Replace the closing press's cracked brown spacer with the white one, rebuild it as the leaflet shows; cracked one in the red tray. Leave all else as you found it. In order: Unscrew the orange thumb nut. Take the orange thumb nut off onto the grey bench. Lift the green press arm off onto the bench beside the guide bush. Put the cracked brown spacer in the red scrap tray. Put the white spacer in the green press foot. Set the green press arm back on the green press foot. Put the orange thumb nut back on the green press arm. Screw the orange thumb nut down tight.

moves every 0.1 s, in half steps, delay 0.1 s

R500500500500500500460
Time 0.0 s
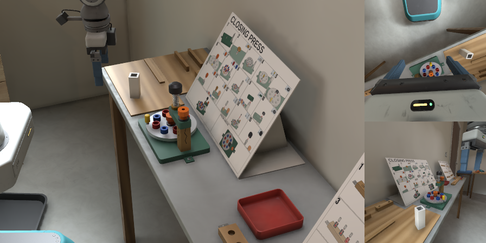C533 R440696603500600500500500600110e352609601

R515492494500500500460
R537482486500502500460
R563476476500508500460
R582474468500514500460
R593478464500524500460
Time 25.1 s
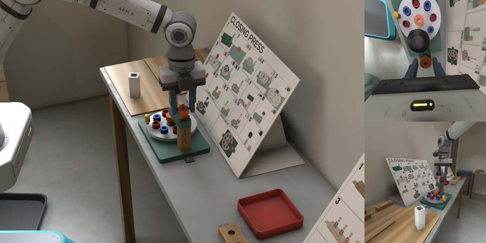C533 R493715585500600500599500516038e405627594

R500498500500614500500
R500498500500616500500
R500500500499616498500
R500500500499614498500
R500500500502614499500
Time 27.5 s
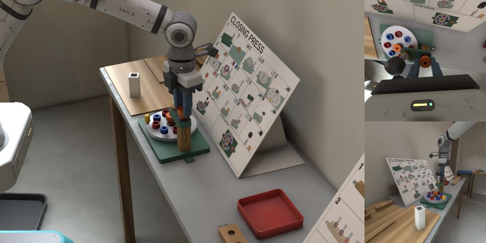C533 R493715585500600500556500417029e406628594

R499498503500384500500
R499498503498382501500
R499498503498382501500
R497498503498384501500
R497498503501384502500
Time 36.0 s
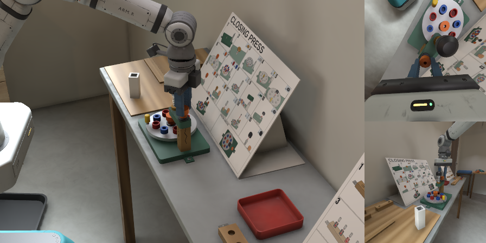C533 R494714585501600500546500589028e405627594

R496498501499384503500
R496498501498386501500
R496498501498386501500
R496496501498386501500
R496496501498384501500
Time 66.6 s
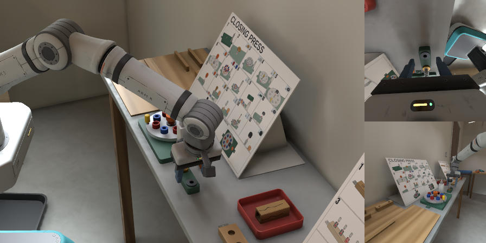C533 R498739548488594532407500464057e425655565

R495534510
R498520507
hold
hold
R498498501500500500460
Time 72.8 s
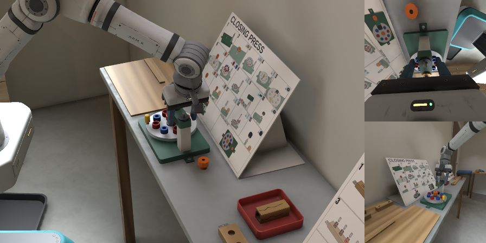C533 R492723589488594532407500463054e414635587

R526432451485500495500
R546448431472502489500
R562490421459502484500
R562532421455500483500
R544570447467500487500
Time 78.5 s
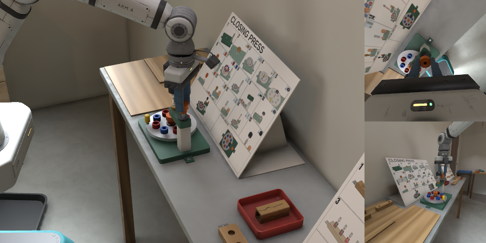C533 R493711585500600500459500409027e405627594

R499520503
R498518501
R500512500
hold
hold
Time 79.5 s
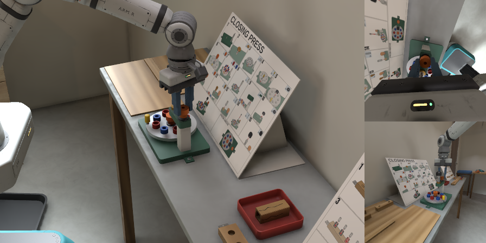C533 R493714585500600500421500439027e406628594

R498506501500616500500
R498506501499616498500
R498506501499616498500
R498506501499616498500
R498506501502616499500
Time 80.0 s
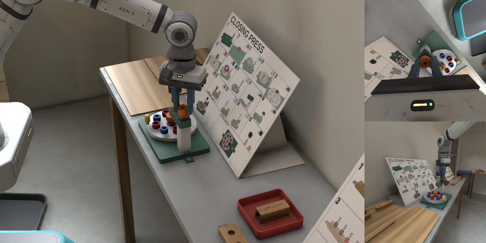C533 R494715585500600500410500543027e406628594

R496506501501618497500
R496506501501618497500
R496506501500616500500
R496506501500616500500
R496506501500616500500
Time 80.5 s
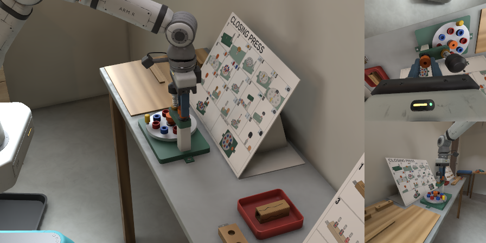C533 R494715585500600500489500599027e406628594

R496506501500618500500
R497506503500616500500
R497506503500616500500
R497506503500616500500
R497506503500618500500
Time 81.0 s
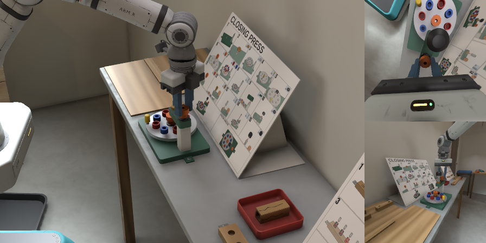C533 R494715585500600500578500562027e406628594

R497506503499618498500
R497506503499616498500
R498506505501616497500
R498506505502616499500
R498506505502616499500
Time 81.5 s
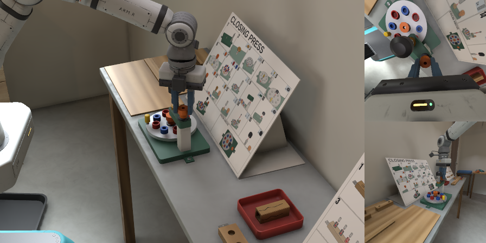C533 R493715585500600500594500467027e406628594

R500506504501616497500
R500506504501616497500
R500506504501610497500
R500506504501572497500
R499506503499530498500
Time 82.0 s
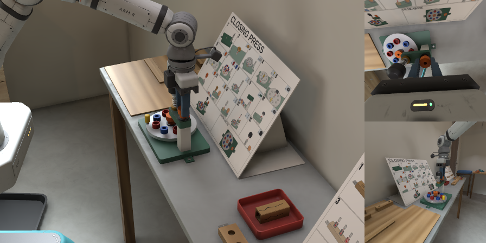C533 R493715585499600500526500403027e406628594

hold
hold
R499506503500502500511
hold
hold
hold
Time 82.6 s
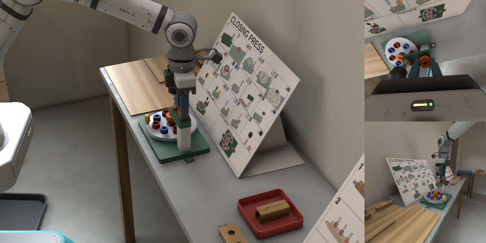C533 R493715585499600500520500402031e406628594

R500498500499492498500
R500498500499454498500
R500498500500414500500
R500500500501390502500
R500500500501386502500
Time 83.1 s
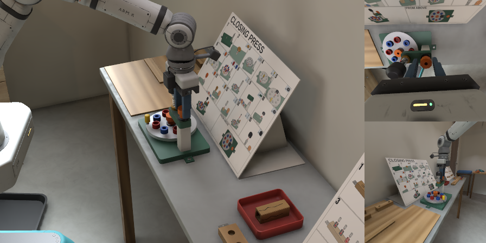C533 R493715585500600500540500408038e406628594

R500500500500386500500
R500498500500386500500
R500498500500384500500
R500500500500384500500
R500500500500384500500
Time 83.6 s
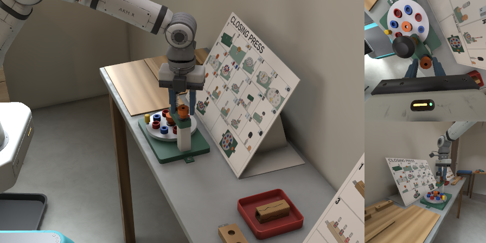C533 R493715585500600500600500494038e406628594

R500498500500386500500
R500498500498386501500
R499500498498384501500
R500500500498384501500
R500500500501386502500
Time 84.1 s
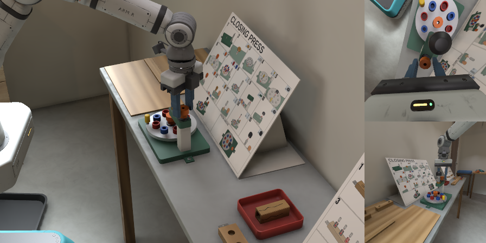C533 R493715585500600500558500581038e405628594

R500498500501386502500
R500500500500384500500
R500500500500384500500
R498498501498386501500
R500498500498386501500
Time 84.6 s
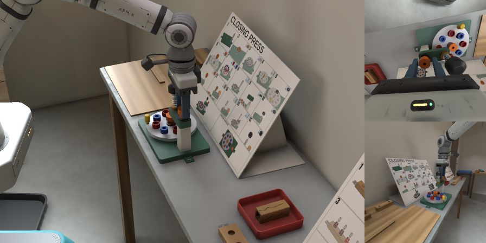C533 R493715585500600500472500596038e406628594

R500498500500384500500
R500500500500384500500
R499500498500386500500
R498500501498386501500
R500498500498384501500
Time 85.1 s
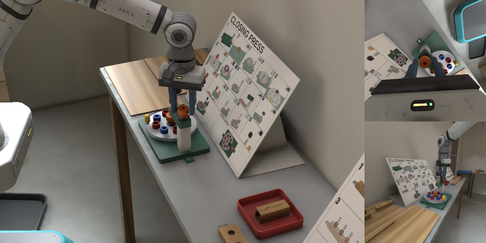C533 R493715585500600500402500517038e405628594

R500498500500384500500
R500498500500386500500
R500500500500386500500
R500500500500392500500
R500500500500430500500
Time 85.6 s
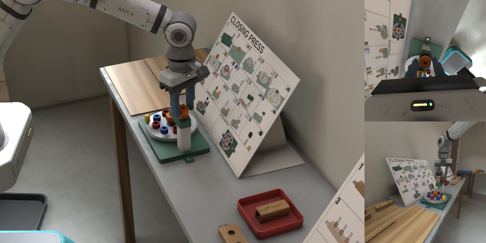C533 R493715585500600500433500426038e405627594

R500500500500472500500
hold
R500500500500500500462
hold
hold
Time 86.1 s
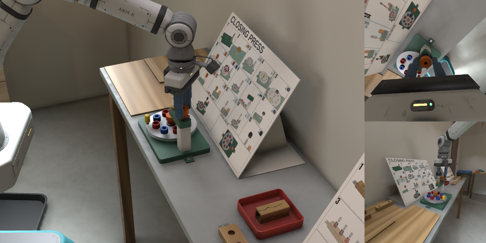C533 R493715585500600500459500409038e406628594

hold
hold
hold
R501498502500506500500
R501498502500544500500
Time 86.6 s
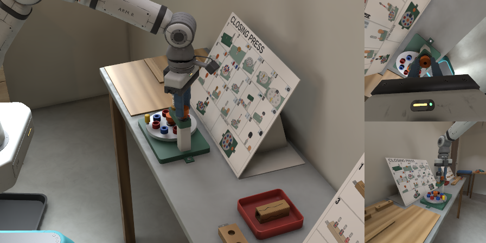C533 R493715585500600500459500409028e405628594

R501498502500586500500
R501498502500610500500
R501498502500616500500
R498500501500616500500
R498500501502616499500
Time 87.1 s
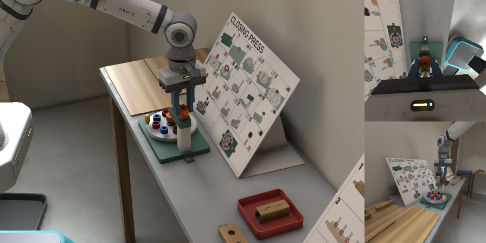C533 R493715585500600500406500466028e406628594

R498500501502616499500
R498500501500616500500
R498500501499614498500
R498500501499614498500
R496500501499616498500
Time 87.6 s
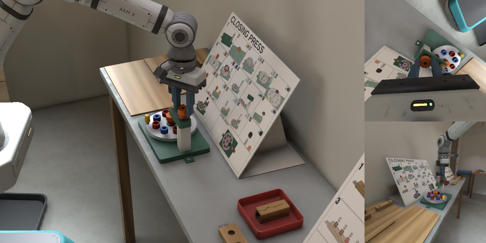C533 R494715585500600500421500561028e406628594

R496498501502616499500
R496500501502616499500
R496500501500614500500
R496500501500614500500
R496500501500616500500
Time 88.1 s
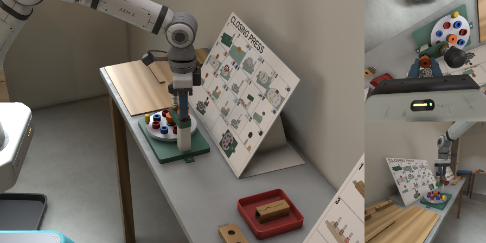C533 R494715585500600500509500600028e406628594

R495500504500616500500
R495500504500616500500
R495500504500614500500
R495500504502614499500
R497500503502616499500
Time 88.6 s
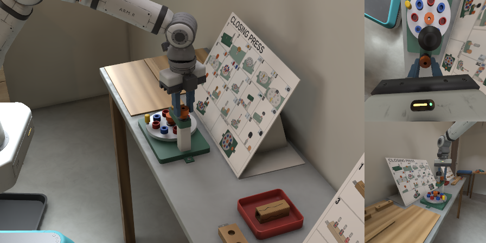C533 R494715585500600499589500545028e406628594

R499500503500616500500
R498500501500616500500
R498500501502614499500
R498500501502614499500
R496500501502616499500
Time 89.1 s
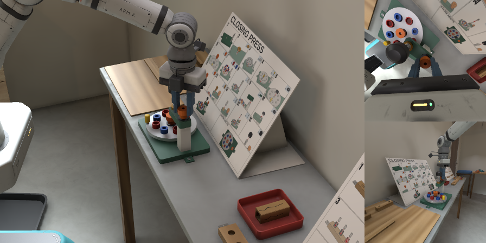C533 R494715585500600500590500457027e406628594

R496500501501616497500
R496500501499608498500
R496500501500570500500
R497500503500530500500
hold
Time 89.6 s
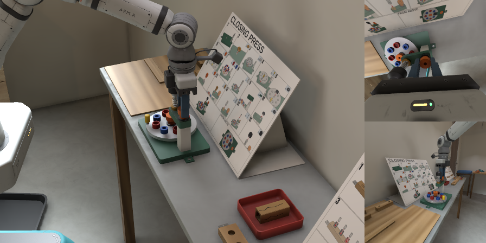C533 R494715585500600500521500402027e406628594

hold
R497500503500498500511
hold
hold
hold
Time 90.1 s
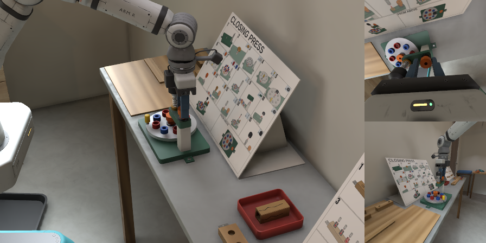C533 R493715585499600500520500402038e406628594

R499498498500492500500
R499498498500454500500
R499498498500414500500
R500500500500390500500
R500500500500386500500
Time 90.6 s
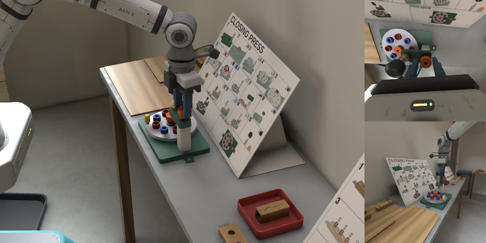C533 R493715585500600500548500412038e406628594

R500500500500386500500
R500500500500386500500
R500500500500384500500
R500498500500384500500
R500498500498384501500
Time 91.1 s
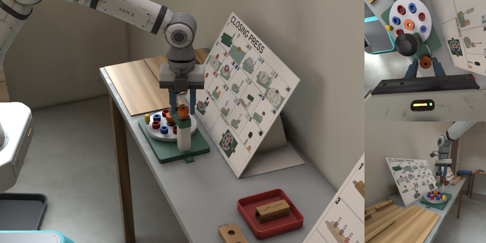C533 R493715585500600500600500504038e406628594

R500500500498386501500
R500500500499386503500
R500500500501386502500
R500498500500384500500
R498498501500384500500
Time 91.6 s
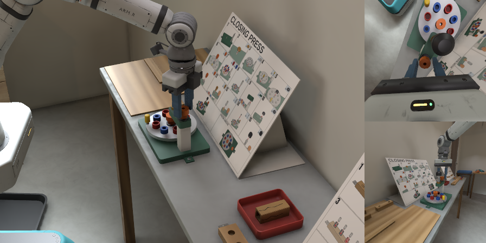C533 R493715585500600500550500586038e406628594

R498498501500384500500
R500500500500386500500
R499500498498386501500
R500500500498386501500
R500500500498384501500
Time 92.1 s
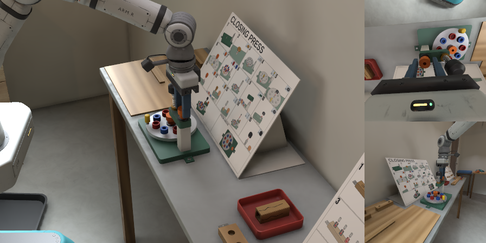C533 R493715585500600500453500589038e405627594

R500500500500384500500
R500498500501384502500
R500498500501386502500
R500500500500386500500
R498500501500386500500
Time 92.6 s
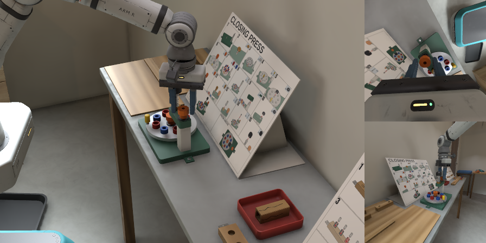C533 R493715585500600500400500508038e406628594

R500498500500384500500
R500500500498384501500
R500500500500384500500
R498498501500392500500
R499498498500430500500
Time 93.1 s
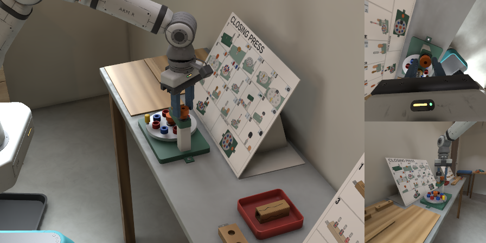C533 R493715585500600500433500426038e406628594

hold
R500500500500496500500
R500500500500500500462
hold
hold
hold
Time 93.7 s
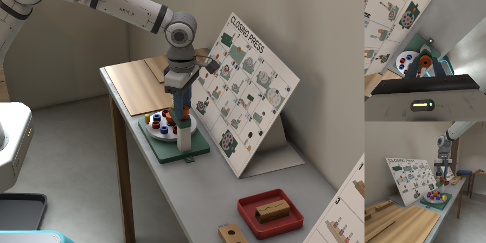C533 R493715585500600500459500409036e406628594

hold
hold
R501500502500508500500
R501500502500546500500
R501500502500586500500
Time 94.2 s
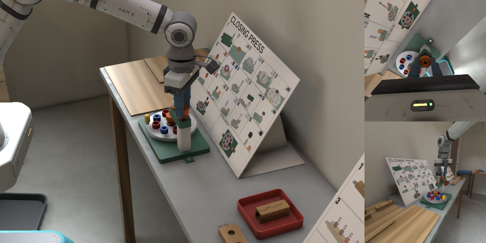C533 R493715585500600500457500409028e406628594

R501500502499610498500
R500500500501616497500
R500500500501616497500
R500500500502614499500
R498500501502614499500
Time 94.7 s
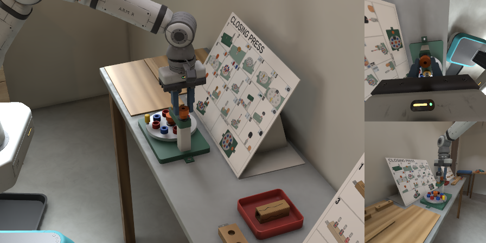C533 R493715585500600500403500476028e406628594

R498500501502616499500
R497500499500616500500
R497500499499616498500
R496500500499614498500
R496500500499614498500
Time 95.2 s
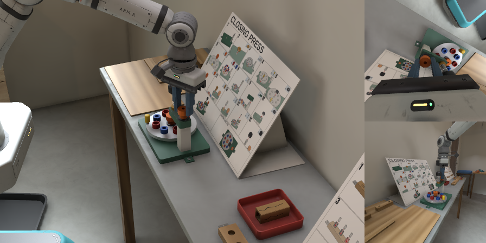C533 R494715585500600500428500569028e406628594

R496500501500616500500
R496500501500616500500
R494500502500616500500
R494500502500616500500
R495500504500616500500
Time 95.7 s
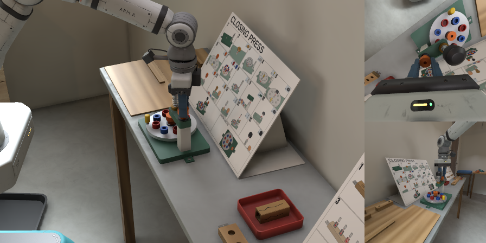C533 R494715585500600500520500598028e406628594

R495500504500614500500
R495500504502614499500
R495500504502614499500
R496500506502616499500
R498500505502616499500
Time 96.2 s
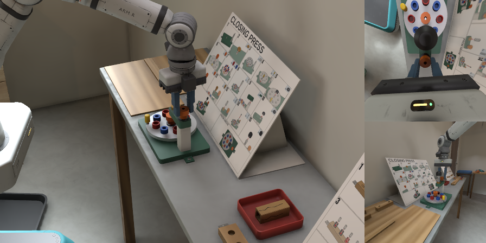C533 R494715585500600500593500536028e406628594

R499500503502616499500
R498500501502614499500
R498500501502614499500
R496500501502616499500
R496500501502616499500
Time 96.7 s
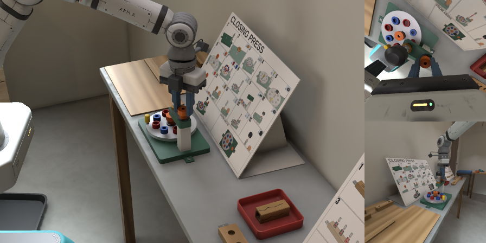C533 R494715585500600500580500440027e406628594

R496500501501608497500
R496500501499570498500
R497500503500530500500
hold
hold
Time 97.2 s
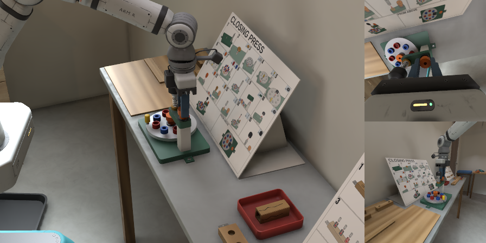C533 R494715585500600500521500402027e406628594

R497500503500498500511
hold
hold
hold
R499500498500492500500
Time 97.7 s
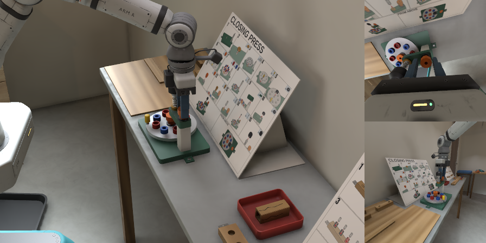C533 R493715585500600500520500402038e406628594

R499500498500454500500
R500500500500414500500
R500500500500390500500
R500498500500386500500
R500498500500386500500
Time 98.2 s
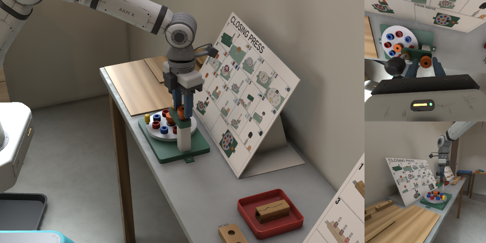C533 R493715585500600500565500424038e406628594

R500500500500386500500
R500500500498384501500
R500500500498384501500
R500498500501384502500
R500500500501386502500
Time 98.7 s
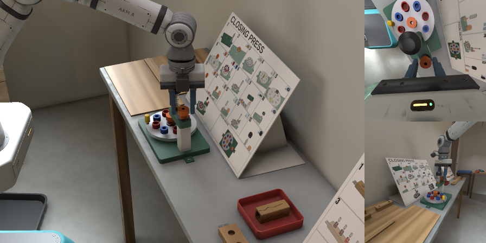C533 R493715585500600500600500504038e406628594

R499500498500386500500
R498500501500384500500
R500498500500384500500
R500500500498386501500
R500500500498386501500
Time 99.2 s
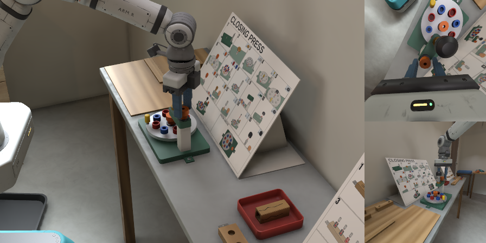C533 R493715585500600500541500591038e406628594

R498500501500384500500
R500500500501384502500
R500500500500386500500
R500500500498386501500
R500498500498384501500
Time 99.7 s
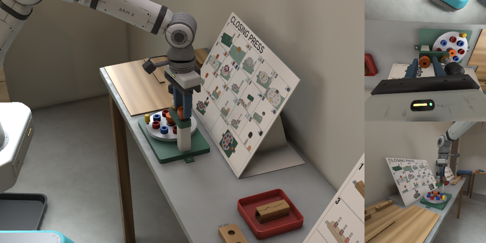C533 R493715585500600500445500583038e406628594

R500498500500384500500
R500500500500386500500
R499500498500386500500
R500500500498384501500
R500500500500384500500
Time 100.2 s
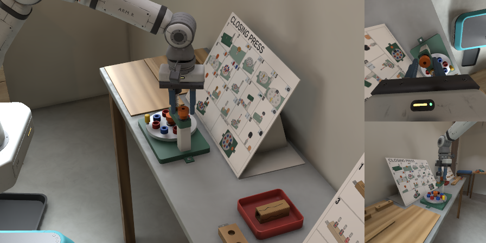C533 R493715585500600500400500498038e406628594

R498500501500386500500
R500498500500386500500
R500498500498392501500
R500500500500430500500
R500500500500472500500
